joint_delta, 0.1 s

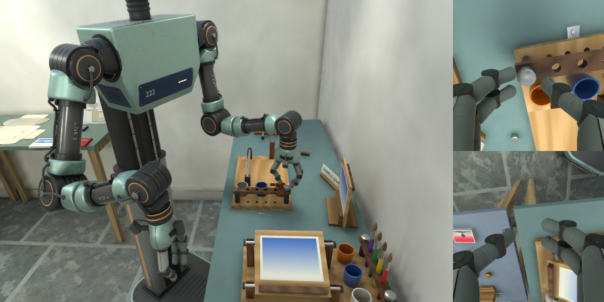R joints -2 26 118 28 -107 -104, 414 -320 192, 11 2 -99, -45 89 -3, 29, tips 0 -24 146, 12 23 146, -12 23 146. L joints 3 -2 103 -2 -106 17, 431 227 118, 0 0 -100, -95 -30 0, 28, tips 0 23 146, 12 -22 146, -12 -22 146. Torso joints 865. Base. Camera 832 -629 767, -54 69 -48, 81 59 -6

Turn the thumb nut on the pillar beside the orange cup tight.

R500500500500500500501t500500500i500500500m500500500 L501498496498504765501t500499500i500500500m500500500 B500500500
